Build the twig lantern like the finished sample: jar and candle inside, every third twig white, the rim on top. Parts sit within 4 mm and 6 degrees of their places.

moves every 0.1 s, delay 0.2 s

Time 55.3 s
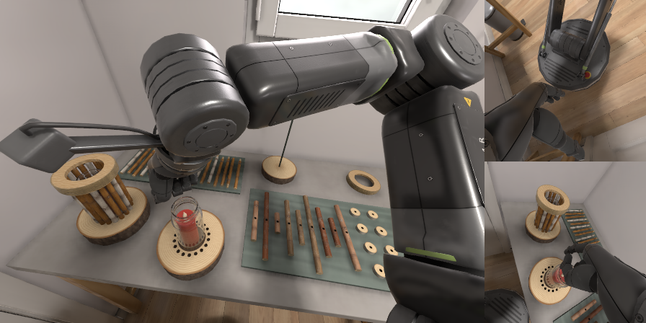C540 R474565290502597477449520583000t532578595i529610621m505540564r491537558l478537555e558508312 L425657232452588496412452502096t515512623i521394624m504394625r487393622l472396602e384596175 E476532

R501498492494519496500
R501498492494519497500
R501498492494519497500
R501499492495519496500
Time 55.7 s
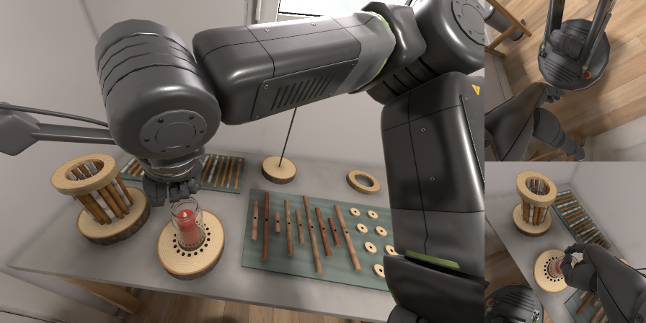C540 R474565287500595469474530592000t532578595i529610621m505540564r491537558l478537555e553504309 L425657232452588496412452502096t515512623i521394624m504394625r487393622l472396602e384596175 E476532

R501499493495518496500
R501499494494518496500
R502501495494517497500
R502503495495515497500
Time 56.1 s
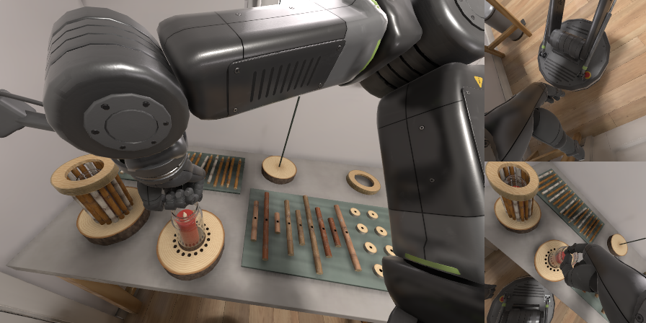C540 R474565284495593463500537593000t532578595i529610621m505540564r491537558l478537555e549502307 L425657232452588496412452502096t515512623i521394624m504394625r487393622l472396602e384596175 E476532

R501506496497510498500
R501510497499505499500
R501510499e497500500
hold
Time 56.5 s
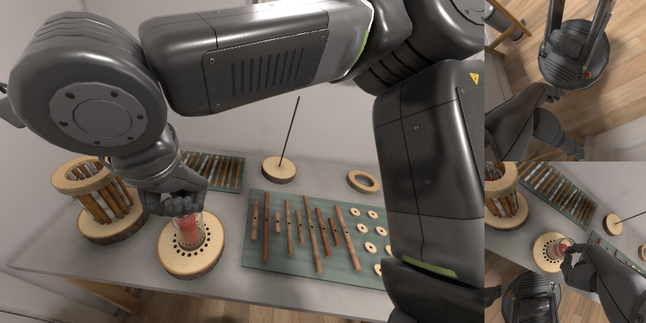C540 R474566282491591458518542589000t532578595i529610621m505540564r491537558l478537555e546502307 L426657232452588496412452502096t515512623i521394624m504394625r487393622l472396602e384596175 E476532

R501501500
hold
hold
hold
R501501500
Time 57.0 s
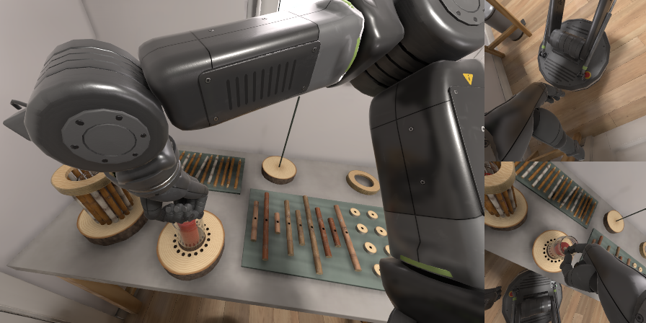C540 R474569281491591459519542589000t532578595i529610621m505540564r491537558l478537555e546502307 L425657232452588496412452502096t515512623i521394624m504394625r487393622l472396602e384596175 E476532

R501504500
R501506499
R501506499
R501498500
R501495501
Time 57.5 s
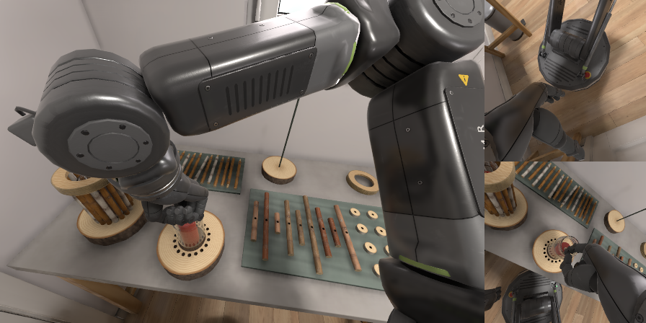C540 R474571281491591459519542589000t532578595i529610621m505540564r491537558l478537555e545502307 L425657232452588496412452502096t515512623i521394624m504394625r487393622l472396602e384596175 E476532

hold
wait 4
R502498500
R502496500
R501495500
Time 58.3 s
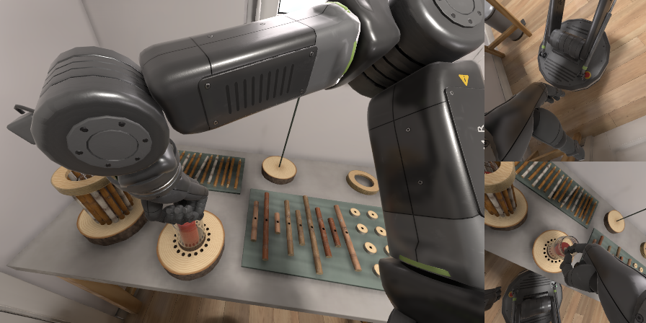C540 R474570282491591459519542589000t532578595i529610621m505540564r491537558l478537555e546502307 L425657232452588496412452502096t515512623i521394624m504394625r487393622l472396602e384596175 E476532

R501493500
R501491500
R501486500
R501482500
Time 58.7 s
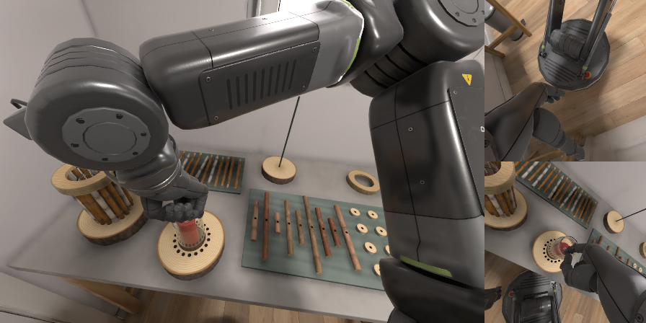C540 R474568282491591459519542589000t532578595i529610621m505540564r491537558l478537555e546501307 L425657232452588496412452502096t515512623i521394624m504394625r487393622l472396602e384596175 E476532

R501479500
R501480500500499500500
R501488502502493501500
R501496504504486503500
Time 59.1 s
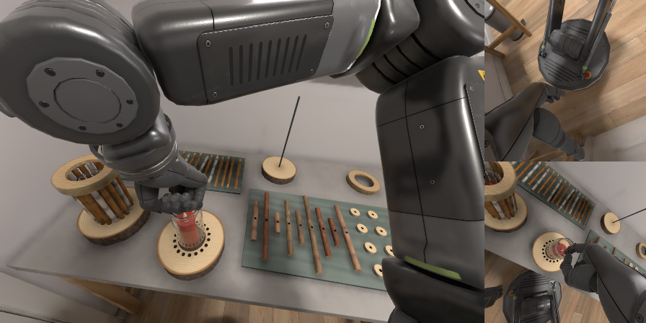C540 R474561282491591459519542589000t532578595i529610621m505540564r491537558l478537555e547499305 L425657232452588496412452502096t515512623i521394624m504394625r487393622l472396602e384596175 E476532

R501501505505482504500
R501502506505481504500
R501503507506481504500e509506505
R501503508506481504500e511506505
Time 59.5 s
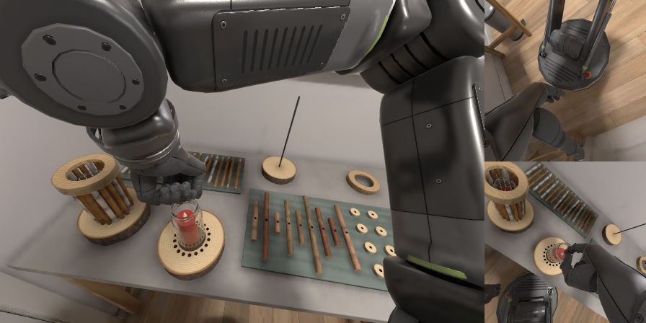C540 R474559283495592462503539592000t532578595i529610621m505540564r491537558l478537555e549501307 L425657232452588496412452502096t515512623i521394624m504394625r487393622l472396602e384596175 E476532

R501503508506482504500
R501503508505482504500
R502503508505482504500
R502503509506482504500
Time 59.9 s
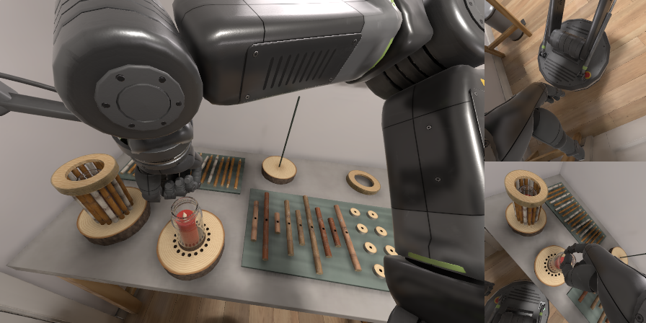C540 R474561287500595469474530592000t532578595i529610621m505540564r491537558l478537555e554504310 L425657232452588496412452502096t515512623i521394624m504394625r487393622l472396602e384596175 E476532

R502503509506482504500
R502503508506482504500
R502503508505482504500
R502504509505481504500
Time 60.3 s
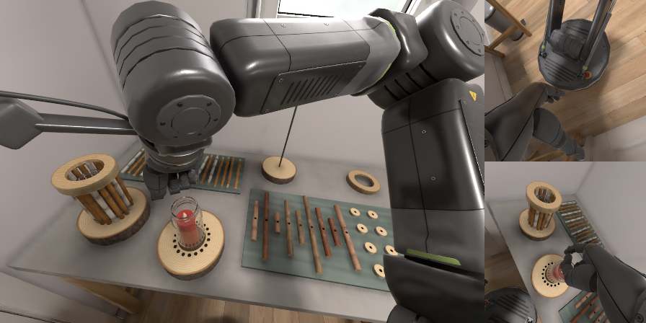C540 R474563290501597476453522585000t532578595i529610621m505540564r491537558l478537555e558508312 L425657232452588496412452502096t515512623i521394624m504394625r487393622l472396602e384596175 E476532

R501504509505481504500e515513505
R501503509506482504500
R502503508506482504500
R502503508506482504500
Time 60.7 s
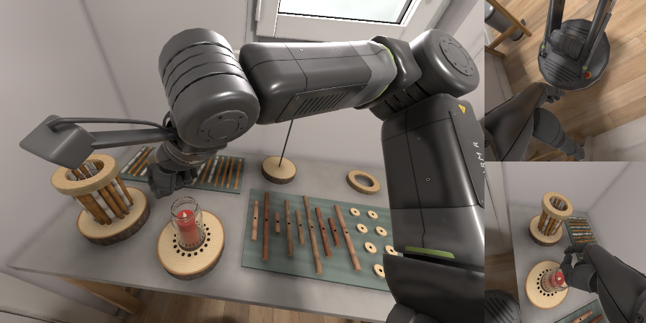C540 R474564294501599484429512569000t532578595i529610621m505540564r491537558l478537555e566515315 L425657232452588496412452502096t515512623i521394624m504394625r487393622l472396602e384596175 E476532

R502503508505482504500
R502503507505482504500
R502502506505482504500
R502502505506481504500
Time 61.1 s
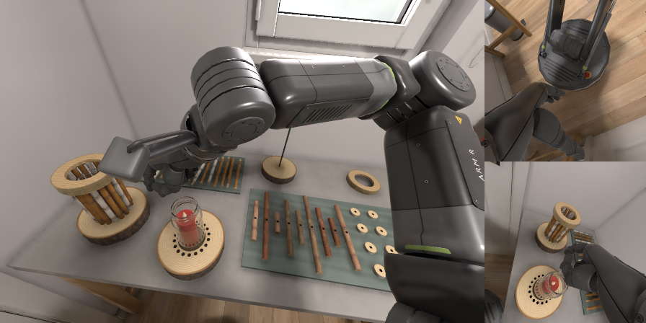C540 R474566298499600492414503550000t532578595i529610621m505540564r491537558l478537555e571522317 L425657232452588496412452502096t515512623i521394624m504394625r487393622l472396602e384595175 E476532

R502502504506481504500
R501501503505483504500
R501500502503489502500
hold
